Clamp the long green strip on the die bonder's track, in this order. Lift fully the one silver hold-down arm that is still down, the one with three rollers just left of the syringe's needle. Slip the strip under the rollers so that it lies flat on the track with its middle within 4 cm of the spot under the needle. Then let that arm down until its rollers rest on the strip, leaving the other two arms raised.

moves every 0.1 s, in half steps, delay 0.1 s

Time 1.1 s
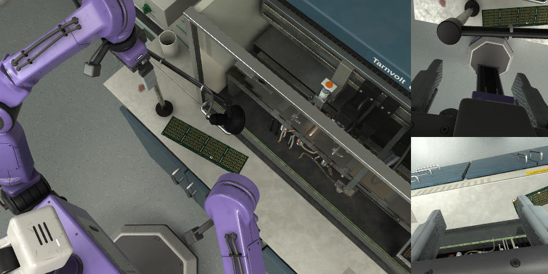C570 R496722283500600500429500571094e505700206 L444700364500600500571500429094e375685337

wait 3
R500502500e505496499 Le491492507
Re509492496 L500502500e487486511
Re512488496 Le483480513
Re514486497 Le481476517
Re515484495 Le480472518
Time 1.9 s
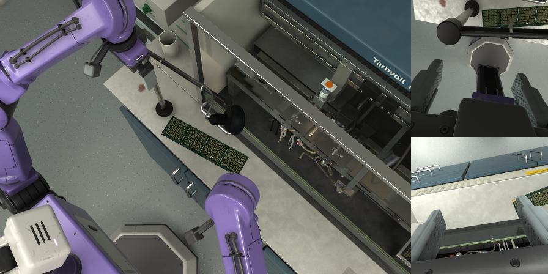C570 R496722283500600500429500571094e506699206 L444701364500600500571500429094e373682338

Re517482494 Le479468520
Re517480494 Le478466522
Re517476494 Le477462523
Re519474492 Le477460523
Re519474492 Le477458523
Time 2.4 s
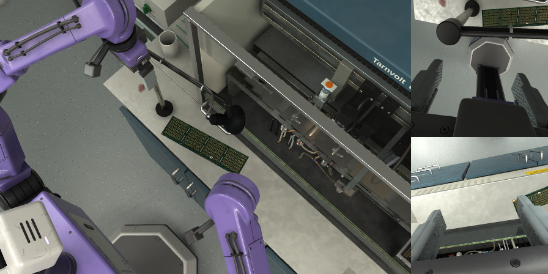C570 R497722283500600500429500571094e510694205 L444700364500600500571500429094e368675342

Re517472494 Le479458523
Re517472494 Le479460523
Re517472494 Le482460522
Re516472496 Le482460522
Re515470495 Le485460521
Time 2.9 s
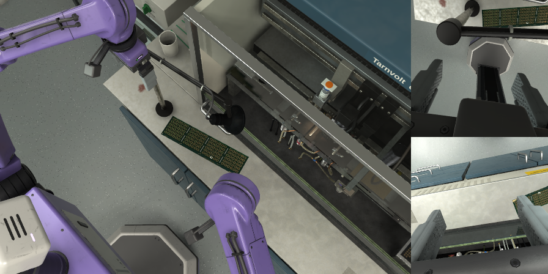C570 R496723283500600500429500571094e512690204 L444701364500600500571500429094e365669346

Re515470495 Le486460520
Re512470496 Le488460521
Re514470497 Le489460519
Re514470497 Le489460519
Re511470497 Le490460520
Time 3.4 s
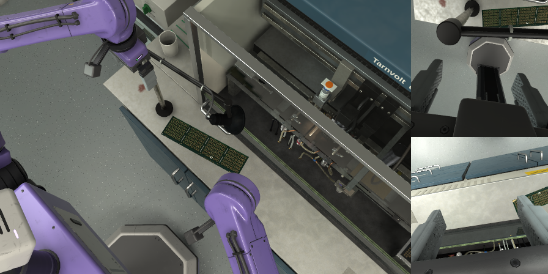C570 R496723283500600500429500571094e515684203 L444701364500600500571500429094e362660350

Re511472497 L498498499e492464516
R500498500e508476498 Le494470515
Re505480499 Le496476511
Re505484499 L500498500e498480508
Le499484506
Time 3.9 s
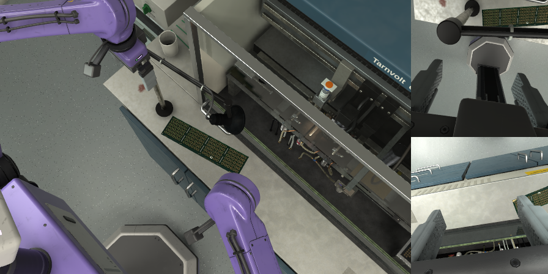C570 R496722283500600500429500571094e517678203 L444700364500600500571500429094e361653354

hold
hold
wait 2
E501502
E506519
E515546
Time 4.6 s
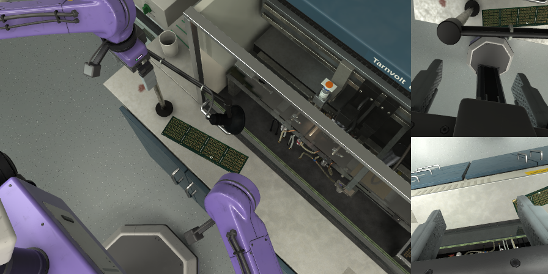C570 R496722283500600500429500571094e518677203 L444700364500600500571500429094e361652354

E523570
E526577
E520561
hold
hold
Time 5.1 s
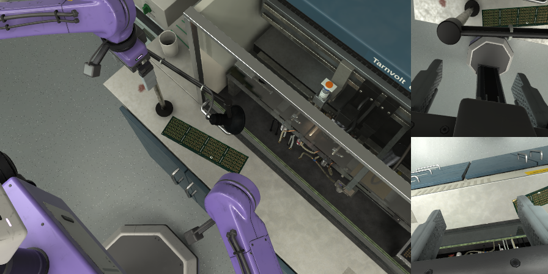C570 R496722283500600500429500571094e518677203 L444700364500600500571500429094e361652354

hold
hold
hold
hold
R500500500500502500500 L501500496500502500494
R500504503500514500500 L505508481502510497500
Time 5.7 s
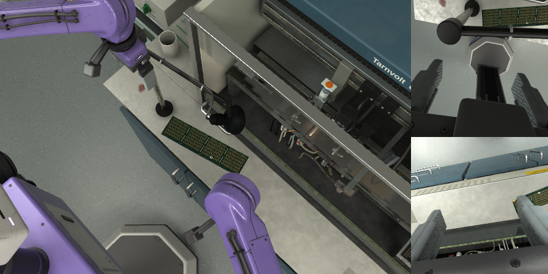C570 R496722283500600500429500571094e518677203 L444700364500600500571500429090e361652354

R501508508501532498493 L512522459508520493488
R505514516501556498500 L523544437514536488500
R509522522504576498483e497488513 L535566421520552480486
R514532531508596496500e499490514 L546594427530564475500e504530531
R521542539512610494488e499490514 L554616440536572470487e509540540
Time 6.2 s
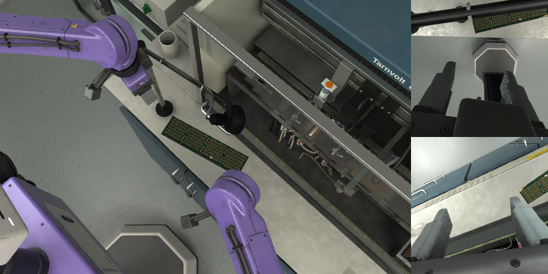C570 R498726286501600501461499592077e517675205 L449710352510599510551503414062e360653356

R530550543519620495500e500494513 L557634463542572469500e517548543
R537556547525622494487e501498508 L552642482544570469487e521552544
R547558547534622496500e503506500 L546646500550566468500e523556543
R552558548539616495487e500500497 L535642510552560469487e525558542
R547552544541600496500e472446501 L521624516548550474500e525556537
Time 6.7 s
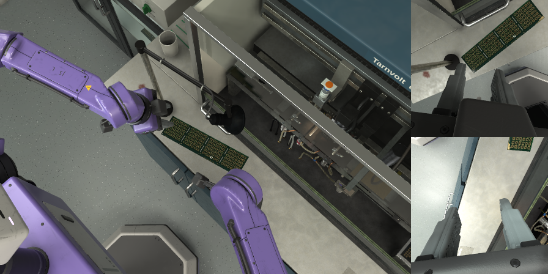C570 R504736295510599512534486593039e517674207 L458735349535590528514525404024e364661363

R541544539540582498500e428380518 L509604517544538479500e521550531
R539534535538568499500e381330547 L500588520539530482500e522550527
R544528531541564499488e339318581 L490582525541524483496e523554526
R556524536549568502500e310338621 L478586531548522484500e526562528
R567522544558572504500e301384657 L468592536555520484500e532576530
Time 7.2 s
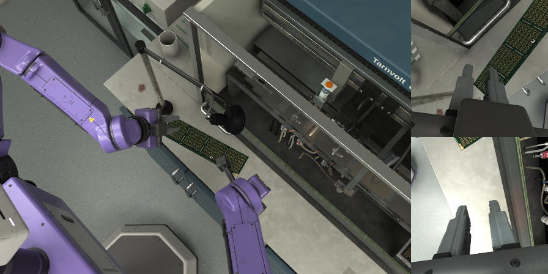C570 R512746303521593531579465551027e496646218 L459757354555571544495555417019e370674370

R575518560569576508500 L447594540567516486500e538592529
R579514578584578512500e380492665 L424594540575512487500e541614529
R575508596595574518500e465528627 L397582529581506489500
R573502609601566523500e547552579 L375566515583500494500e531642519
R567496607599556523500e612570528 L367544496578496497500e510646510
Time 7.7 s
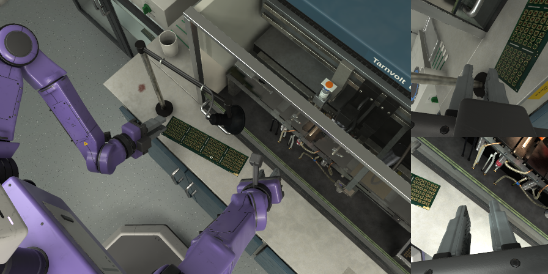C570 R524750320534570563594468486027e477643246 L443775361562539568495588453019e377696376

R554494600590544527500e647586492 L369526483573494501500e466652504
R542492580574534522500e642588473 L387514476559494502500e433638499
R529492560557524518500 L407508479546492503500e419614493
R518492539537514511500 L437504487529494502500e435572493
Le463540492
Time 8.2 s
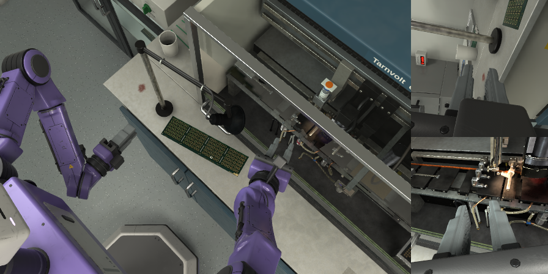C570 R532749335541542581590496456027e498655245 L424778358559513579495599488019e370717376

L484500498507498500500
hold
hold
hold
hold
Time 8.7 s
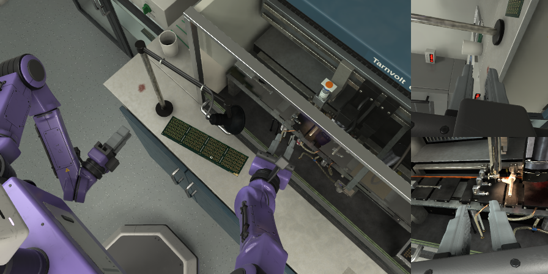C570 R533748337542538583589500455027e502659244 L420779357558509581495600492019e365722375

hold
Re511508489
Re537526462
Re560548438
Re571566424
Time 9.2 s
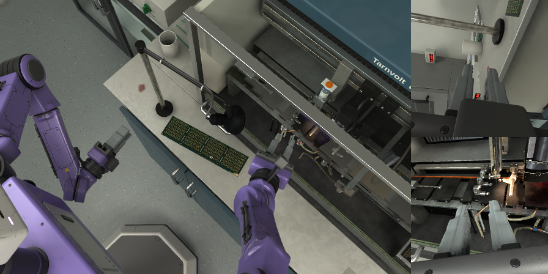C570 R532748337542538583589500455027e504660242 L420779358558509581495600492019e365722375

R501500498e572578419
Re565588422
Re557594426
Re548598431
Re540602435
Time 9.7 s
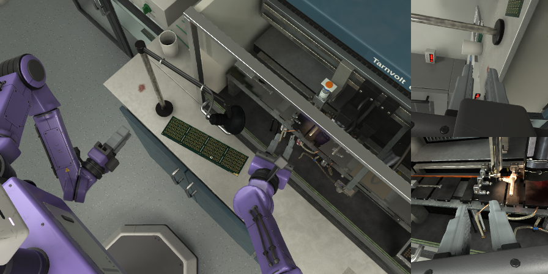C570 R532748337542538582589500455027e518675227 L420779357558509581495600492019e365722375

Re531602443
Re523600447
Re515596454
Re509594462
Re504592465 Le500500500
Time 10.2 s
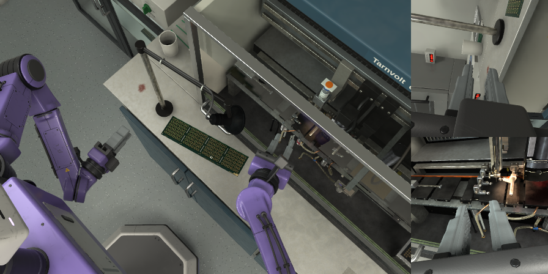C570 R532748337542538582589500455027e524694216 L420779357558509581495600492019e365722375

Re499588472
Re494592475
Re490588480
R503498500e486586482
Re483586487
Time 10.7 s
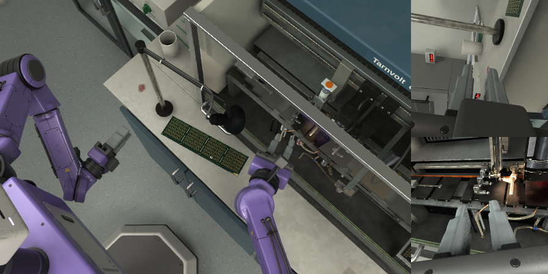C570 R532748337542538583589500455027e524716210 L420779358558509581495600492019e365722375

Re479586489
Re476582492
hold
hold
hold
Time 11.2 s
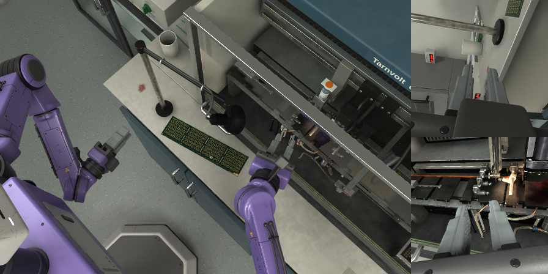C570 R533748337542538583589500455027e520728209 L420779357558509581495600492019e365722375

hold
R500500500
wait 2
R506504512504500498500
R513508533511500496500
R521514554516500492500
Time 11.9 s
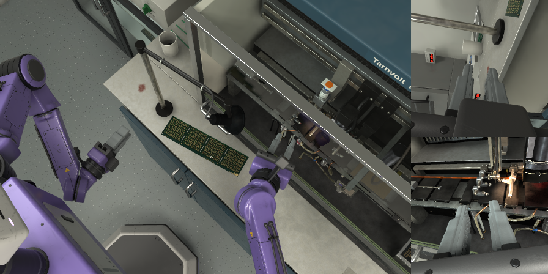C570 R533748338542536583589500455027e520730209 L420779357558509581495600492019e365722375

R527518569520500490500
R526518565517500491500
R521516551513500493500
R516510538509500495500e484530533
R514508528
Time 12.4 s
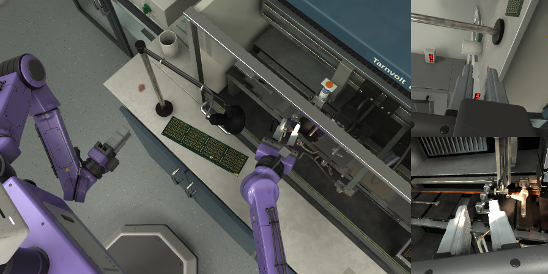C570 R538752351544524587589500455027e517738219 L420779358558510581495600492019e365722375

R513508525
R513506525
R512506527
R512506524
R508504519
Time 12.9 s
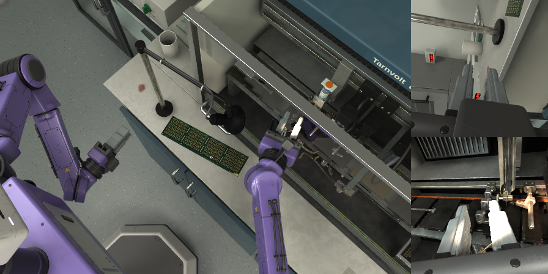C570 R540753356544523587589500455027e516740224 L420779358558509581495600492019e365722375

hold
hold
hold
R500500500500500500494
hold
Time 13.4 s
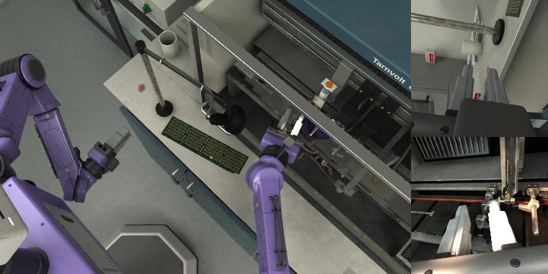C570 R541754357544523587589500455021e515740225 L420779357558509581495600492019e365722375

R500500500500500500494
hold
R500500500500500500494
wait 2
R499500502495500494500
R499500502485500483500
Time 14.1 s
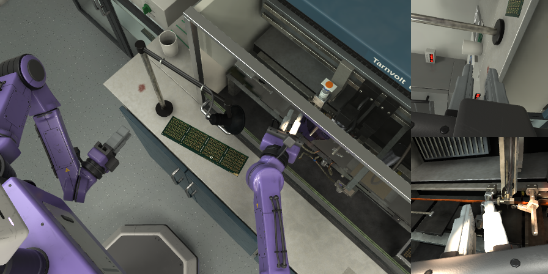C570 R541754357544523587589500455016e515740225 L420779357558509581495600492019e365722375

R498500503476500476500
R498502503472500471500
R498502503470500470500
R498502503470500470500
R498502503470500470500
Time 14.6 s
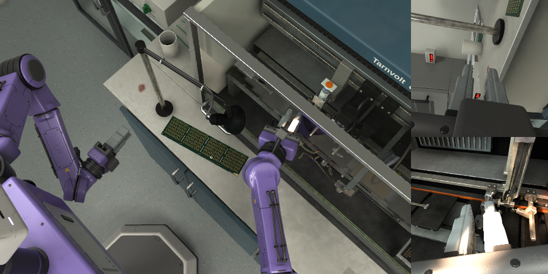C570 R541754358549529582587477456016e518733229 L420779358558509581495600492019e365722375

R498502503469500468500
R498502503474498475500
hold
hold
R500500500
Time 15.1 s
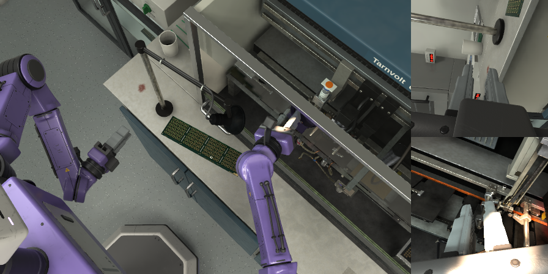C570 R540754358554534577582457462016e519729232 L420779358558509581495600492019e365722375

hold
hold
R500500500498500499510
hold
hold
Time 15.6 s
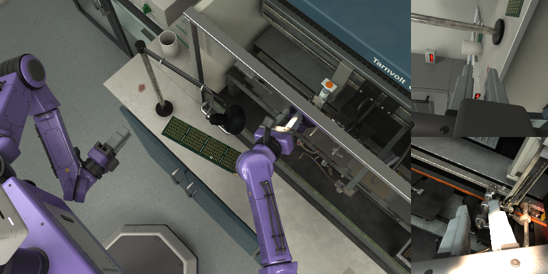C570 R540754358554534577582456463026e519729232 L420779357558509581495600492019e365722375

hold
R498498496
R487490480
R478484463499498494497e507498465
R471486442494488478500e511496440
R472496425487478455496e511496417
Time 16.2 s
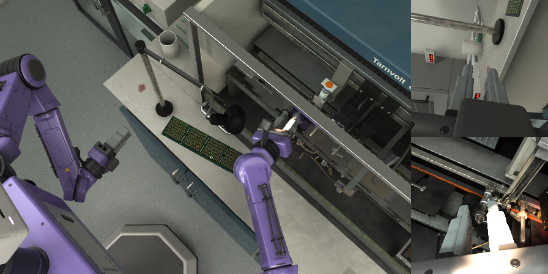C570 R538752354554533578581453464023e520729228 L420779358558509581495600492019e365722375

R474512409479464429500
R465526408472456412500
R438536430463460413500
R408538462457470424500
R383538498452484441500
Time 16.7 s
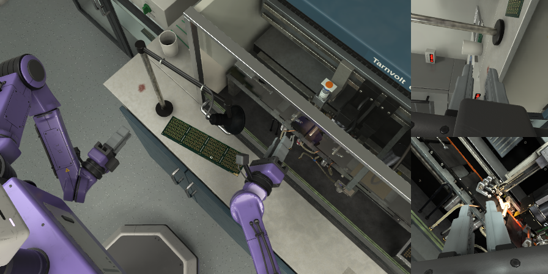C570 R531756339548522585554416491019e521727213 L421778357558509581495600492019e365722375

R370536521451494452500e497510586
R363538533451502462500
R364542536455504470500
R367554539458502483500
R373564541464502495500e455522630
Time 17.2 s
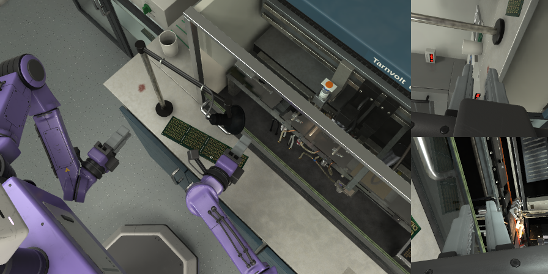C570 R505764343554533578527406521019e520728228 L420779358558509581495600492019e365722375

R381572542468502506500e445530617
R391572543472502514500e443532600
R412562536477502513500e449528577
R435546526483500512500
R461528515
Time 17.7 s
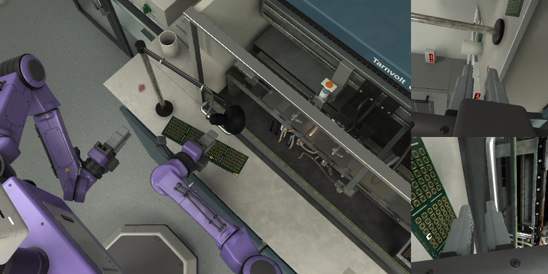C570 R483777351553550569530413539019e510733251 L420779358558509581495600492019e365722375

hold
hold
hold
hold
R500518500
R500534500500502500500
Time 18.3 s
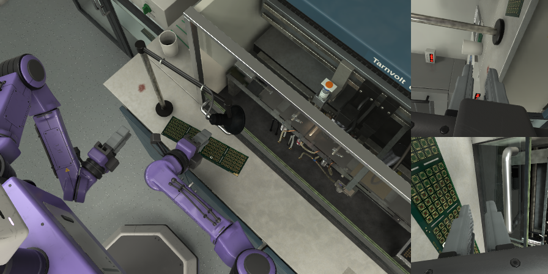C570 R480780352552553567532415542019e507735254 L420779358558509581495600492019e365722375

R500540500
R498534499
R500526500
R500518500
R500512500
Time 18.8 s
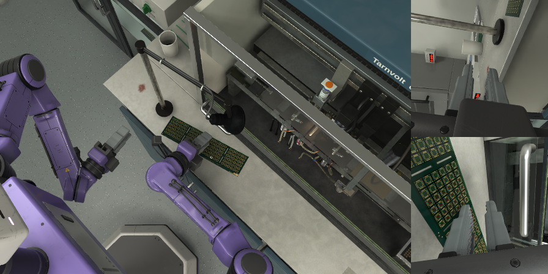C570 R480786352552553567533415542019e505737255 L420779358558509581495600492019e365722375

hold
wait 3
R500504500
hold
hold
R495502491500504500500
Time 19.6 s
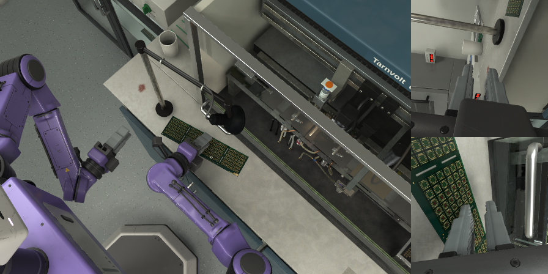C570 R480787352552553567532415542019e505738255 L420779357558509581495600492019e365722375

R489502481500508500500
R482502474499512502500
R479502471499514502500
R478502470499514502500e487504513
R480502470500516500500e487504513
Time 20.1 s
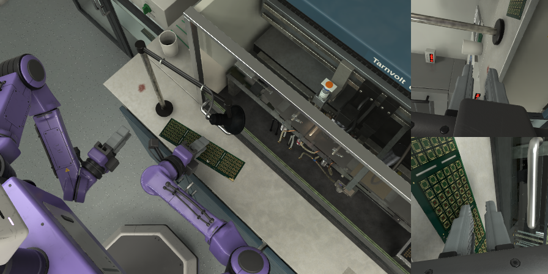C570 R477787349556553564535415539018e504738256 L420779357558509581495600492019e365722375

R479502471500514500500
R479502471500514500500
R480502470499514502500
R480502470499516502500
R480502470499516502500
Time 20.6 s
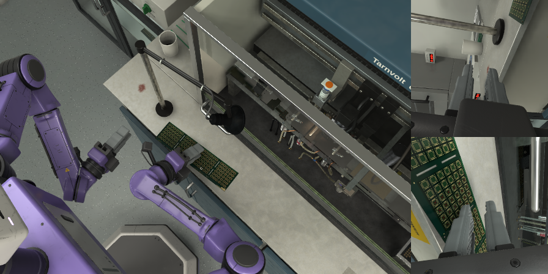C570 R473787343563553558539415535018e502738259 L420779358558509581495600492019e365722375

R479502471499516502500
R481502473498514499500
R484502475498512499500
R488502483
R493502490499506502500
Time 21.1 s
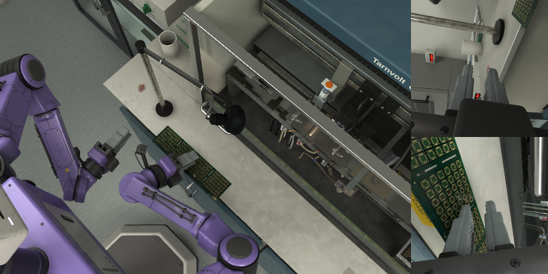C570 R470787338568552552542415532018e499736263 L420779358558509581495600492019e365722375

hold
hold
hold
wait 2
Re500512493
Re497532480
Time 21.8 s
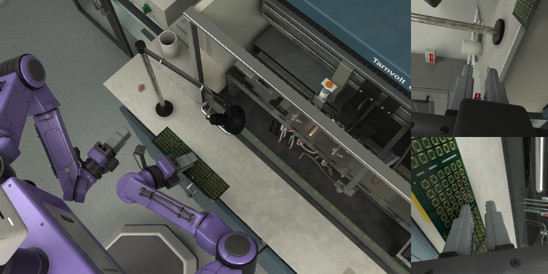C570 R469787337568553550543415531019e499736264 L420779357558509581495600492019e365722375

Re493554467
Re486568456
Re478576450
Re470580447
Re463580443
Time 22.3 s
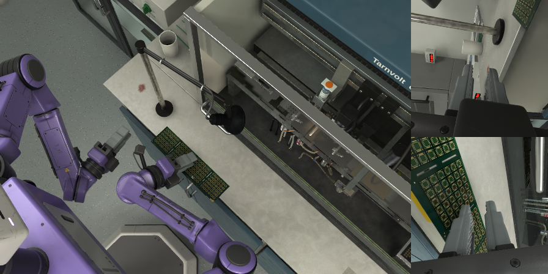C570 R469787337568553551543415532019e497745258 L420778357558509581495600492019e365722375

R503500500e463570449
R503494500e473544466
R506488492502498497500e493520477
R511480476509496489500e514504473
R517478455516494482500e531498460
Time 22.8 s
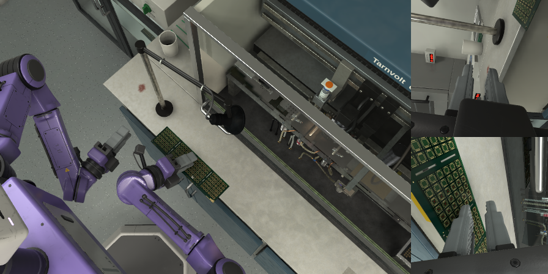C570 R469786337568553551543415532019e491757250 L420779358558509581495600492019e365722375

R520478435521492476500e540496448
R520482422524492473500e543496437 L505504496503502500500
R516488414524492473500e537498432 L515514487504506498500
R513494411524492473500 L526526480505512496500
R510496409522492474500 L535534471505516494500
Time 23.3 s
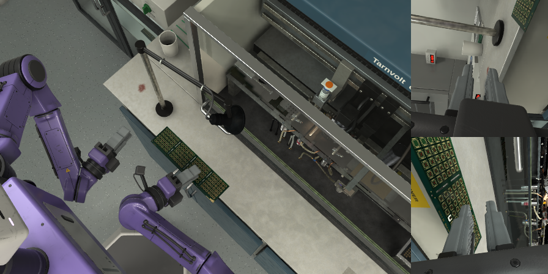C570 R473783323572533561526406520019e500756237 L422780357560508580495600494019e367724375

R510500412521494473500 L537538468506516495500
R510508422518494476500 L540540465508518493500
R510520437517494478500 L540540465506516495500
R512530459517494481500 L541536466504514495500
R514538475516496482500 L542528472502510497500
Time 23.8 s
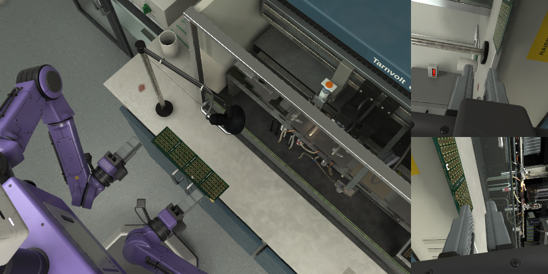C570 R475784308572512568509401508019e503756225 L429787350568502573499600499019e376732371

R514540485512496484500 L541520476
R513534490510496487500 L536514480
R508522493 L523508487500502500500
hold
hold
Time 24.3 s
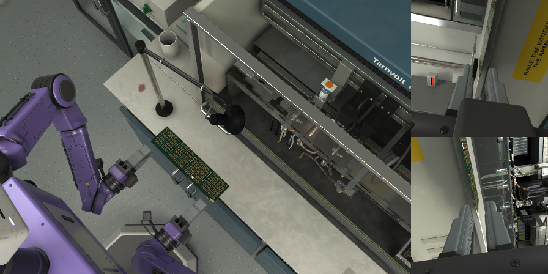C570 R477790305571501570500400500019e503756224 L436791346571500571500600500019e381735369

R500502500
hold
hold
R508500506 L508498506
R515500514 L513498513
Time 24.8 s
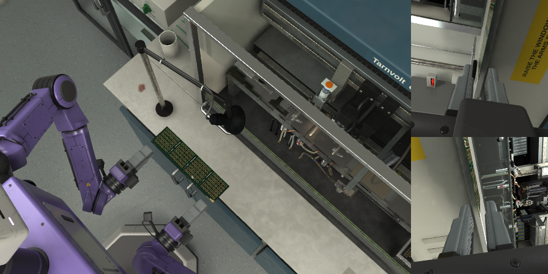C570 R478791305571500570500400500019e503756224 L437791346571500570500600500019e382735369

R518500519 L519500517
R521500521 L521500521
R520500520 L521500521
R519500517 L518500519
R513500513 L513500513
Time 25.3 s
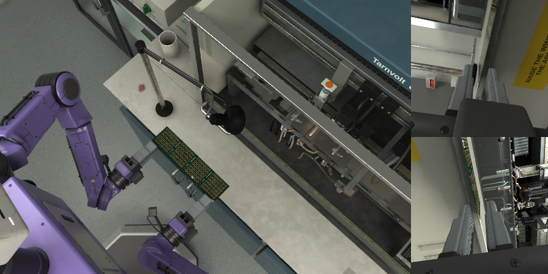C570 R482791309571500570500400500019e505754227 L440791350571500570500600500019e386732369

hold
hold
R500500500500500500494 L500500500500500500494
hold
R500500500500500500496 L500500500500500500496
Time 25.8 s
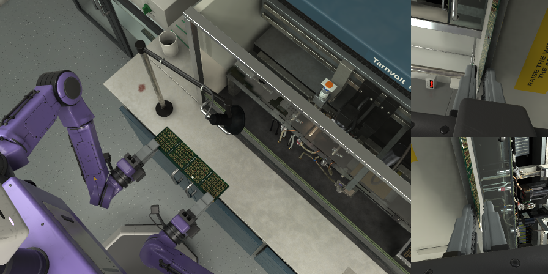C570 R482791310571500570500400500013e505754228 L441791351571500570500600500013e387731369

hold
R500500500500500500497 L500500500500500500497
hold
R501498498 L500498500500500500497
R501496498 L499496502
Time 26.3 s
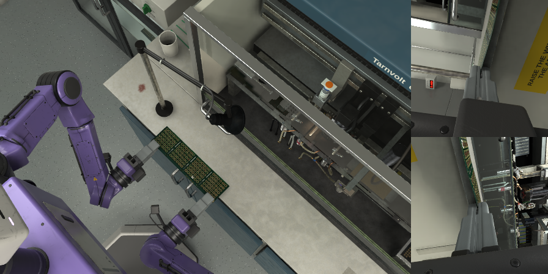C570 R482791310571500570500400500001e505754228 L441791351571500570500600500000e387731369

R502492497 L499492502
hold
L497496500
hold
hold
